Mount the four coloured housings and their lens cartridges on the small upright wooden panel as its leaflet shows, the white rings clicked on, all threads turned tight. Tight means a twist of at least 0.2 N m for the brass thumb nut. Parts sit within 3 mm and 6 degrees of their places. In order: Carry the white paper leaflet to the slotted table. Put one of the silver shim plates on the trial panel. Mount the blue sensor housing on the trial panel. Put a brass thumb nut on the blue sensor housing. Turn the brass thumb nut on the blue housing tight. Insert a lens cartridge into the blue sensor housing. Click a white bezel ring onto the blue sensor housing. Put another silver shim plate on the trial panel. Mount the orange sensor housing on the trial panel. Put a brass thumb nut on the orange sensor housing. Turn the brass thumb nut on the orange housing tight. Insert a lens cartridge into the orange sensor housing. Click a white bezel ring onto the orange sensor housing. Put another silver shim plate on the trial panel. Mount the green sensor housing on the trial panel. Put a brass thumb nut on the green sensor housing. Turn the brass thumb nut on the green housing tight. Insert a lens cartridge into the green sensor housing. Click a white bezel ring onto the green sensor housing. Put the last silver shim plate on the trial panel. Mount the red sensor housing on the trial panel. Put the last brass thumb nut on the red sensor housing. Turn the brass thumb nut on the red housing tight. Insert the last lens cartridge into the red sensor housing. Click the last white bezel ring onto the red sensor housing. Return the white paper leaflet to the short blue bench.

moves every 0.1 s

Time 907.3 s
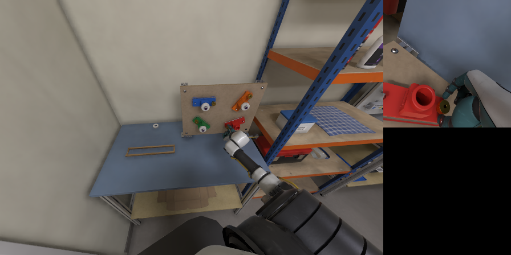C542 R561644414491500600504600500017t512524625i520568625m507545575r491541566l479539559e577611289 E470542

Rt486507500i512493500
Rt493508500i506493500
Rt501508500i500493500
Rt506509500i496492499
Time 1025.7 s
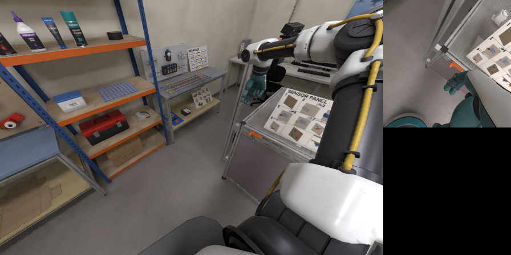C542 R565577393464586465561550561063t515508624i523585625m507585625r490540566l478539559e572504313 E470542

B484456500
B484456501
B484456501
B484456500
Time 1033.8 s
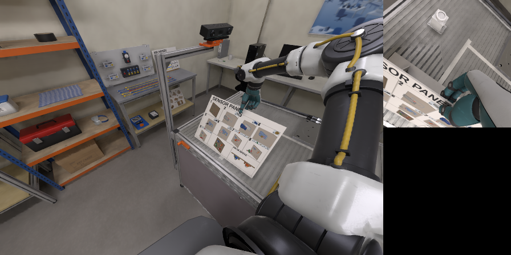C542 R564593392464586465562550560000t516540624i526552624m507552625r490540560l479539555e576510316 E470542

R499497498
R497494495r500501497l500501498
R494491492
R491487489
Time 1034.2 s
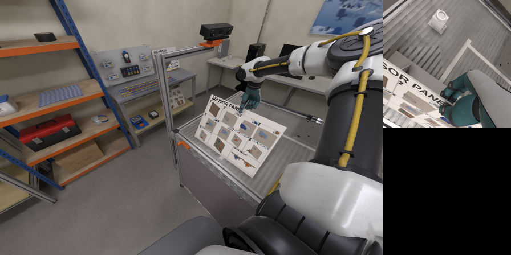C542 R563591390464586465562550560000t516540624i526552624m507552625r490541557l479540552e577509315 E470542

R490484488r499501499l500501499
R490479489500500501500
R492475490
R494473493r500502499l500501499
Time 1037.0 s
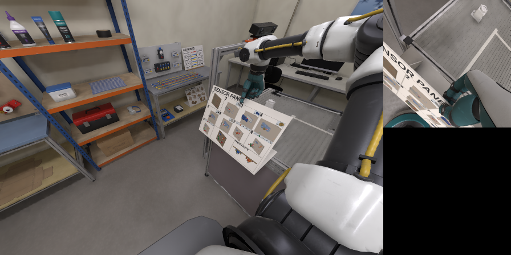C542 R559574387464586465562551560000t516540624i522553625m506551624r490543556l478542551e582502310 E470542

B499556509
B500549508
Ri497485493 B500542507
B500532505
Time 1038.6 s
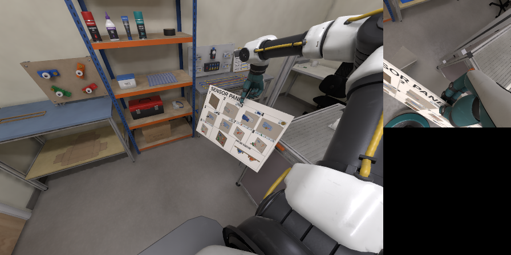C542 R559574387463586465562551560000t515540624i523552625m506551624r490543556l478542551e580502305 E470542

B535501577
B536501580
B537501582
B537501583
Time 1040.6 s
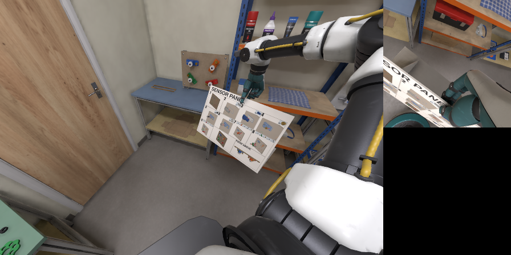C542 R559574387463586465562551560000t515540624i523552625m506551624r490543556l478542551e578502309 E470542

B513492506
B517489507
B521487509
B525485511
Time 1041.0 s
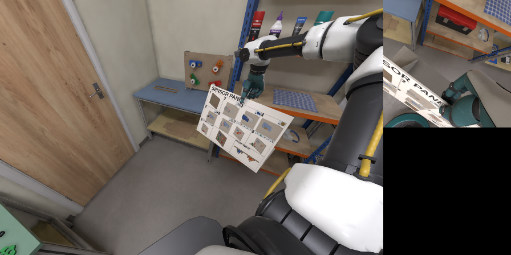C542 R559574387463586465562551560000t515540624i523552625m506551624r490543556l478542551e579502308 E470542

B528483512
B531481513
B534479515
B537477516
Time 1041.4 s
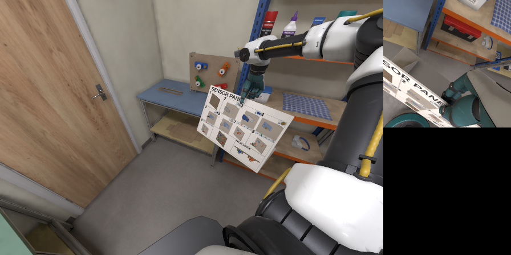C542 R559574387463586465562551560000t515540624i523552625m506551624r490543556l478542551e579502307 E470542

B540475517
B543474518
B545473520
B546472520
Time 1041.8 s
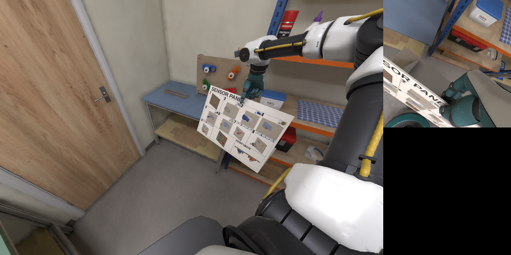C542 R559574387463586465562551560000t515540624i523552625m506551624r490543556l478542551e579502306 E470542

B548470521
B550470521
B552469522
B552469523
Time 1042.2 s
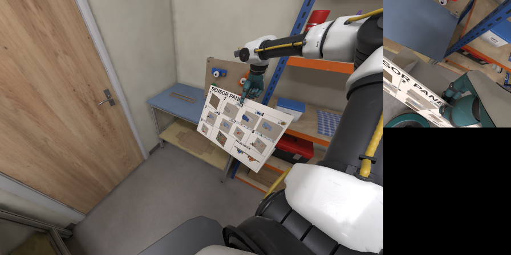C542 R559574387463586465562551560000t515540624i523552625m506551624r490543556l478542551e578502305 E470542

B553468523
B553468523
B553468523
B552468523
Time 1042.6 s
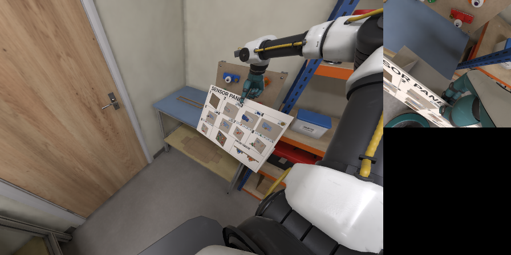C542 R559574387463586465562551560000t515540624i523552625m506551624r490543556l478542551e578502309 E470542

B552469522
B552469522
B550469522
B548470522
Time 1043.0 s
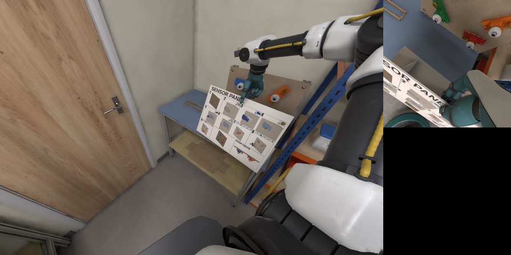C542 R559574387464586465562551560000t515540624i523552625m506551624r490543556l478542551e579502305 E470542

B547472520
B545473519
B543474519
B540476518
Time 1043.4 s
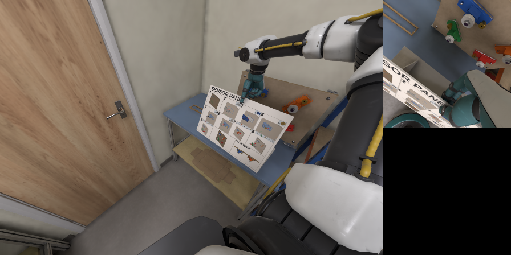C542 R559574386464586465562551560000t515540624i523552625m506551624r490543556l478542551e578502308 E470542

B538477516
B535478515
B532480514
B529482512
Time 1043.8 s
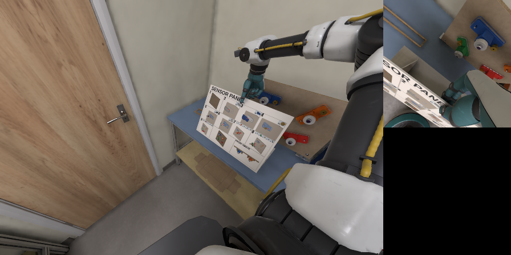C542 R559574386463586465562551560000t515540624i523552625m506551624r490543556l478542551e579502306 E470542

B525484511
B521487510
B518489508
B514491506
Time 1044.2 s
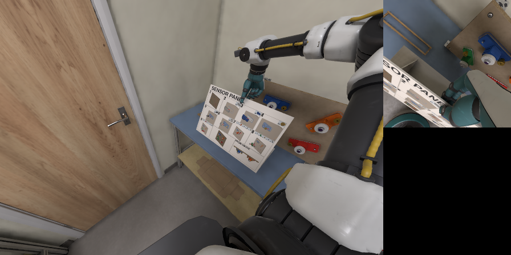C542 R559574386464586465562551560000t515540624i523552625m506551624r490543556l478542551e579502307 E470542

B510493504
B506496503
hold
hold
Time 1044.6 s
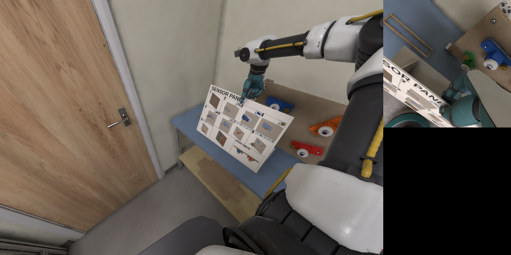C542 R559574386463586465562551560000t515540624i523552625m506551624r490543556l478542551e579502308 E470542

hold
R508501496
R517505495
R523507493500500501500
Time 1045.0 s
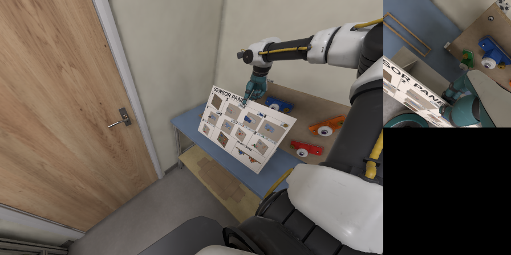C542 R563575386463586465562551560000t515540624i523552625m506551624r490543556l478542551e582505308 E470542

R523506492501500501500t503535480i497486493
R523506491
R520507492501501500500
R512515494
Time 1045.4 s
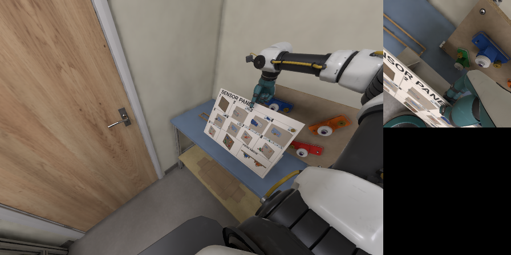C542 R571579383462586467562550560000t515540624i520553625m506551624r490543556l478542551e594517304 E470542

R504523497500500500500
R499528498t503534481i500484492
R498529499
R499529499
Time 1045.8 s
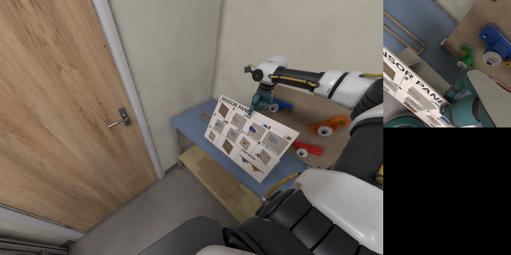C542 R572591383463586466562550560000t515540624i520553624m506551624r490543556l478542551e598528304 E470542

R500529498
R500529498
R499527498
R499516498
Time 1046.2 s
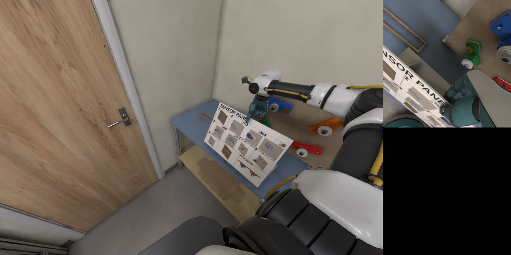C542 R572602383463586466562550560000t515540624i520553624m506551624r490543556l478542551e599534306 E470542

R499506498
hold
hold
hold
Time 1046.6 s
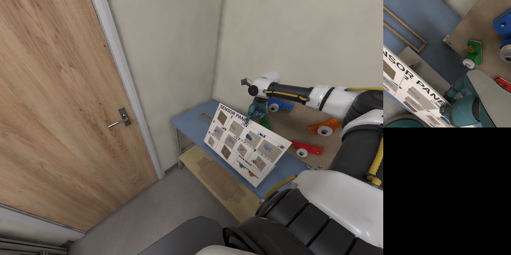C542 R572603383463586466562550560000t515540624i520553624m506551624r490543556l478542551e599535306 E470542

R500498498
R500501498t502534481i500484493
R499503498
R499504498
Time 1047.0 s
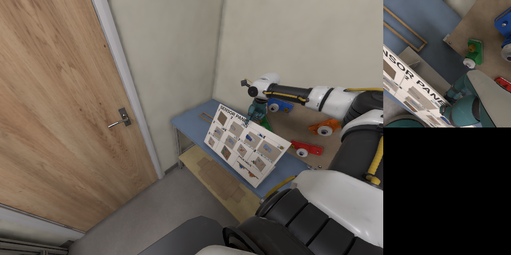C542 R572605383463586466562550560000t514540624i519553625m506551624r490543556l478542551e599536306 E470542

R499503498
R499503498
R500504498
R500504498
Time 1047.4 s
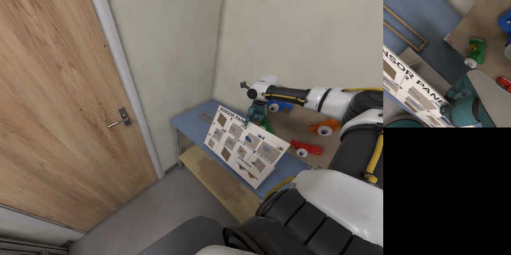C542 R572607383463586466562550560000t514540624i519553625m506551624r490543556l478542551e598535306 E470542

R500504499
R499504499t501534481i501483492
R499503498
R499503498
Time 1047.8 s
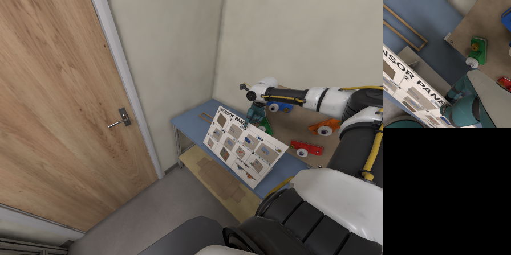C542 R572609384463586466562550560000t514540624i517552624m506551624r490543556l478542551e598534307 E470542

R499504498t501534481i502482491
R499497498
Ri501483492
Ri499487494m498483490
